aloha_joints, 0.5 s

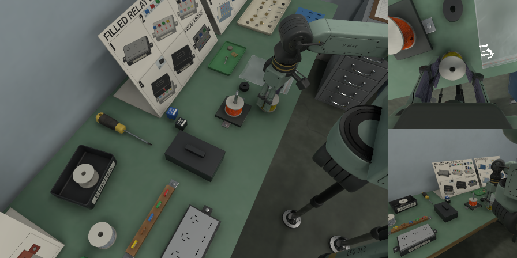R joints 114 98 -71 140 -71 96 -134, 441 -197 38, 0 0 -100, -30 -96 0, 53. Torso joints 508. Base. Camera 403 374 694, 26 -46 -85, -88 -48 -1
[1.989, 1.706, -1.243, 2.448, -1.231, 1.673, -2.342, 0.44, 0.508, 0.000, 0.000, 0.000]

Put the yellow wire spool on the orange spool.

[1.974, 1.759, -1.114, 2.386, -1.105, 1.735, -2.346, 0.36, 0.508, 0.000, 0.000, 0.000]
